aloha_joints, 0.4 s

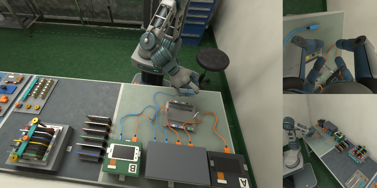R joints -59 75 -1 138 -64 44 -23, 353 327 106, -10 70 -71, 62 60 50, 44, tips 0 -32 157, 32 0 158, 0 31 157, -31 0 157. Torso joints 519. Base. Camera 822 217 689, -51 -18 -84, -34 94 0
[-1.032, 1.315, -0.026, 2.405, -1.119, 0.774, -0.399, 0.27, 0.000, -0.032, 0.157, 0.032, 0.000, 0.158, 0.000, 0.031, 0.157, -0.031, 0.000, 0.157, 0.519, 0.000, 0.000, 0.000]

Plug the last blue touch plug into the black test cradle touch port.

[-1.120, 1.377, 0.111, 2.382, -1.039, 0.765, -0.565, 0.28, 0.000, -0.032, 0.157, 0.032, 0.000, 0.157, 0.000, 0.031, 0.157, -0.031, 0.000, 0.157, 0.519, 0.000, 0.000, 0.000]
